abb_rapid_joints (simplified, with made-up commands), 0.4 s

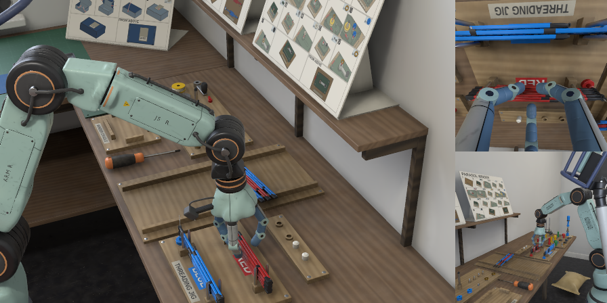R joints 20 4 101 5 57 -81, 451 -152 57, 7 -4 -100, 51 86 0, 32, tips 0 -21 147, 16 9 146, -28 17 147. Torso joints 25. Base. Camera 73 -1149 952, 29 80 -53, 93 -36 -4
MoveAbsJ [20.2,4.4,101.5,4.6,56.5,-81.3], v10, fine, tool0;
g_MoveTo 31.7;
Set_thumb [0.0,-20.6,147.0];
Set_index [16.2,8.8,145.9];
Set_middle [-27.8,16.8,147.1];
Set_torso [25.3];
Set_base [0.0,0.0,0.0];

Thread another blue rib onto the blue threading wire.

g_MoveTo 32.6;
Set_thumb [0.0,-24.5,146.9];
Set_index [20.7,12.1,146.7];
Set_middle [-20.4,12.4,146.9];
Set_base [-0.1,0.0,0.0];
